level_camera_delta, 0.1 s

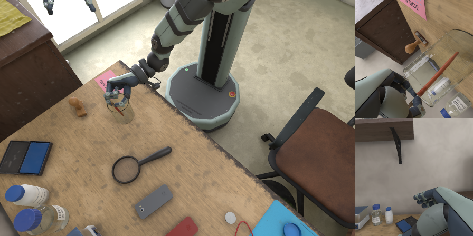R -271 337 482, 19 51 -84, -88 -29 -37, 81, tips 13 -10 103, 18 89 104, 3 90 105, -11 90 102. L -201 540 305, -26 22 -94, 97 2 -26, 0, tips 15 -30 90, 16 -44 91, 6 -37 52, -8 -37 47. Camera 652, 0 90 44, 100 0 0

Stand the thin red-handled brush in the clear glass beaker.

R500500500500500500500 L501503500500500500501t501497498i501506496m500500500r500500500
